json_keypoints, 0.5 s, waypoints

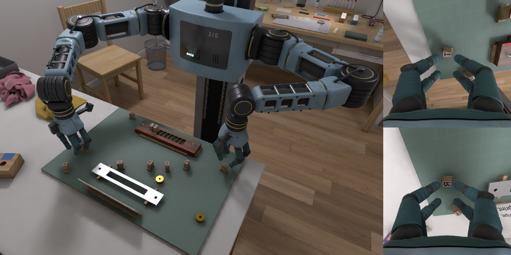R 569 -229 54, 0 0 -100, 15 99 0, 24, tips 19 -20 131, 19 20 131, -19 20 131, -19 -20 131. L 377 231 64, 0 0 -100, -21 -98 0, 24, tips 19 20 131, 19 -20 131, -19 -20 131, -19 20 131. Base. Camera 915 352 659, -67 -32 -66, -46 89 4
{"right": {"points": [569.2, -228.7, 174.2, 565.4, -250.6, 54.2, 572.3, -206.9, 54.1], "thumb": [18.9, -20.0, 131.4], "index": [18.6, 20.5, 130.9], "middle": [-18.6, 20.4, 130.8], "ring": [-18.6, -19.9, 131.3]}, "left": {"points": [376.8, 230.5, 183.5, 372.0, 209.3, 63.4, 381.5, 252.7, 63.6], "thumb": [18.6, 20.4, 130.8], "index": [18.6, -20.2, 131.3], "middle": [-18.6, -20.2, 131.3], "ring": [-18.6, 20.2, 131.3]}, "base": [0.0, 0.0, 0.000]}

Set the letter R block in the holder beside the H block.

{"right": {"points": [569.0, -228.9, 158.2, 567.3, -238.9, 38.2, 570.4, -218.6, 38.2], "thumb": [19.0, -11.8, 129.9], "index": [18.6, 11.7, 129.5], "middle": [-18.6, 12.2, 129.3], "ring": [-18.6, -9.9, 129.4]}, "left": {"points": [377.1, 232.5, 183.2, 372.0, 210.1, 63.3, 381.5, 253.2, 63.0], "thumb": [18.6, 20.3, 130.5], "index": [18.6, -20.6, 130.9], "middle": [-18.6, -20.6, 130.9], "ring": [-18.6, 20.6, 131.0]}, "base": [0.0, -0.1, 0.000]}
